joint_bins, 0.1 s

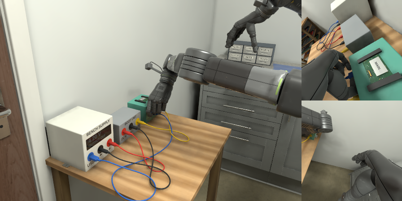R joints 127 29 -80 112 -94 98 -98, 433 -57 303, 0 0 -100, 100 0 0, 96, tips 15 -12 123, 21 106 124, 4 106 125, -13 107 122, -28 104 102. L joints 102 12 -114 52 84 -106 150, 609 233 34, 7 7 -100, 38 -92 -3, 11, tips 17 -29 106, 17 -65 108, 6 -45 63, -10 -43 56, -22 -41 51. Torso joints 207. Base. Camera -91 867 501, 69 -61 -39, -66 -75 1

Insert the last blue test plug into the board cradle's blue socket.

128 128 128 128 128 128 128 255 128 128 128 128 128 128 128 128 128 128 128 128 128 128 128 128 128 128 128 128 128 128 36 127 129 128 128 128 128 128 128 128 128 128 128 128 128 128 128 128 128 128
